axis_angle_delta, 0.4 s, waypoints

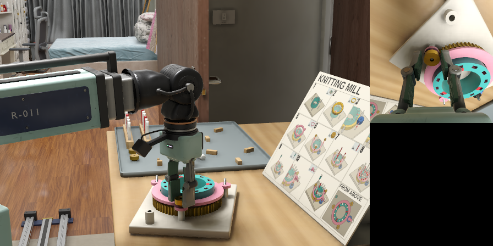R 494 -179 72, 0 0 -100, 13 99 0, 31. Base. Camera -260 -863 479, 72 65 -24, 66 -75 -1

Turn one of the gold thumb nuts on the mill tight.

position: 0.0 0.0 0.0; rotation: 0.00 0.00 1.00 48.0
base: 0.0 0.0 0.0
